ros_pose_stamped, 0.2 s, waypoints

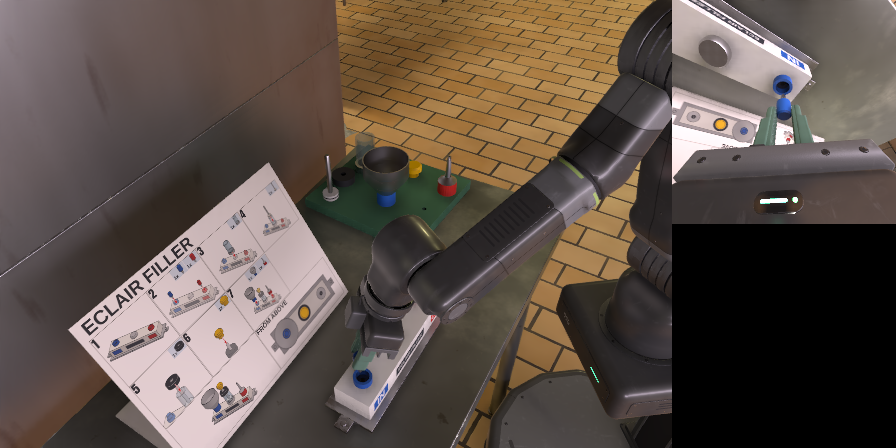R 597 93 968, 32 -1 -95, 4 100 0, 19. Camera 625 575 1668, -2 -74 -67, -99 8 -7
pose: {position: {x: 0.5972, y: 0.0935, z: 0.9675}, orientation: {x: 0.021, y: 0.987, z: -0.004, w: 0.160}}
gripper: {position: 0.0188}

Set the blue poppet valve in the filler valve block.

pose: {position: {x: 0.5973, y: 0.0927, z: 0.9670}, orientation: {x: 0.016, y: 0.986, z: -0.005, w: 0.164}}
gripper: {position: 0.0164}
